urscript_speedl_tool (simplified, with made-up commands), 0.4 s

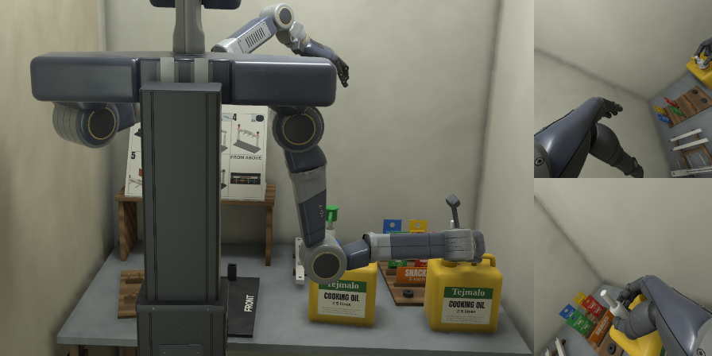R 482 634 1633, -26 44 86, 96 1 29, 19, tips 16 29 124, 24 63 125, 7 64 124, -10 43 55, -22 42 51. L 158 277 1855, 9 93 36, -97 16 -17, 96, tips 15 12 123, 21 -106 124, 4 -106 125, -13 -107 122, -28 -104 102. Base. Camera 859, 1 28 96, 100 -2 0

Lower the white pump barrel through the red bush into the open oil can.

right: speedl(in_tool([0.000, 0.000, 0.000, 0.00, 0.00, 0.00]), a=5)
right: rq_move(200)
right: set_thumb([-0.005, -0.043, 0.013])
right: set_index([0.004, 0.030, 0.008])
right: set_middle([0.002, 0.021, 0.006])
right: set_ring([0.000, 0.000, 0.000])
right: set_little([0.000, 0.000, 0.000])
left: speedl(in_tool([0.000, 0.001, 0.000, 0.00, 0.00, 0.00]), a=5)
left: rq_move(0)
left: set_thumb([0.000, 0.000, 0.000])
left: set_index([0.000, 0.000, 0.000])
left: set_middle([0.000, 0.000, 0.000])
left: set_ring([0.000, 0.000, 0.000])
left: set_little([0.000, 0.000, 0.000])
set_base([0.000, 0.000, 0.000])
